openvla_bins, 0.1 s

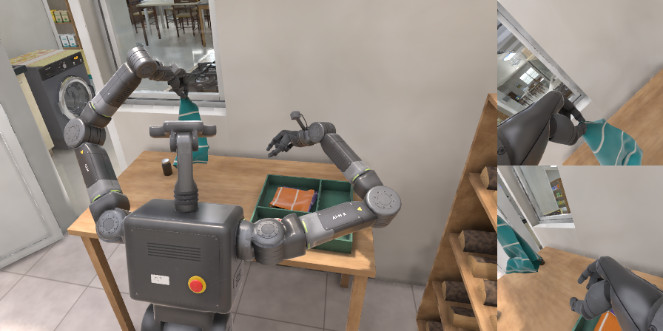R 80 -53 1265, -73 61 32, -8 -53 85, 17, tips 15 24 124, 15 70 125, 7 43 74, -10 40 66, -21 39 59. L -230 -252 1224, 19 67 72, -40 72 -57, 0, tips 15 -42 123, 17 -53 124, 7 -45 63, -10 -43 56, -22 -42 51. Base. Camera 1605, -6 -84 -53

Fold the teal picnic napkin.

128 128 128 128 128 128 45 128 128 128 128 128 128 128 128 128 128 128 128 128 128 128 135 128 128 126 129 129 1 128 128 128 128 128 128 128 128 128 128 128 128 128 128 128 128 128 128
